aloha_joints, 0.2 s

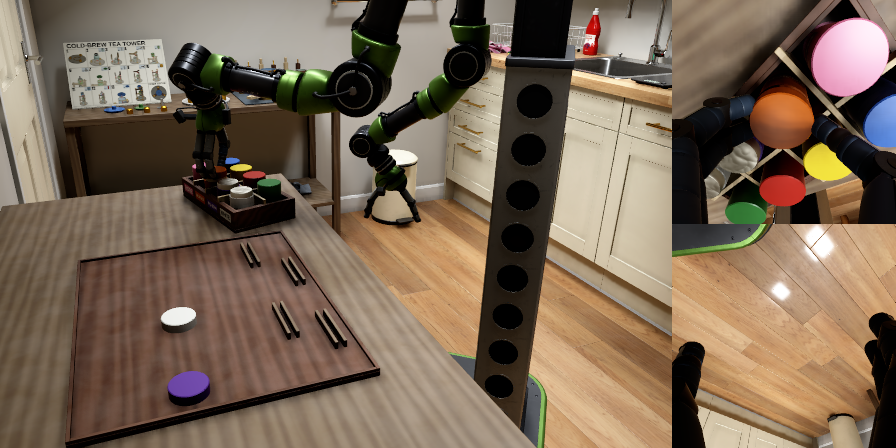R joints 3 -9 66 -9 -97 3, 246 -268 660, -2 -16 -99, 100 -1 -2, 126, tips 0 -75 146, 12 74 147, -12 74 147. L joints 4 10 89 38 -97 97, 535 191 907, 0 4 -100, 9 -99 -4, 41, tips 0 28 143, 12 -30 146, -12 -30 146. Torso joints 735. Base. Camera -155 1281 1308, 32 -86 -39, -94 -35 0
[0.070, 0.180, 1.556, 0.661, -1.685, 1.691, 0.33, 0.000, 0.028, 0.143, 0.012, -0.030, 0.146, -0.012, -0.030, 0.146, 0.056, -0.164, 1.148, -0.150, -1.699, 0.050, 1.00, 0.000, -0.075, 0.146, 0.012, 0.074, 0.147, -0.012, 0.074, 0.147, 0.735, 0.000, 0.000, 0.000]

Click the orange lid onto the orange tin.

[0.069, 0.179, 1.541, 0.660, -1.671, 1.681, 0.20, 0.000, 0.001, 0.133, 0.012, -0.005, 0.138, -0.012, -0.005, 0.138, 0.056, -0.164, 1.148, -0.150, -1.698, 0.050, 1.00, 0.000, -0.075, 0.146, 0.012, 0.074, 0.147, -0.012, 0.074, 0.147, 0.735, 0.000, 0.000, 0.000]
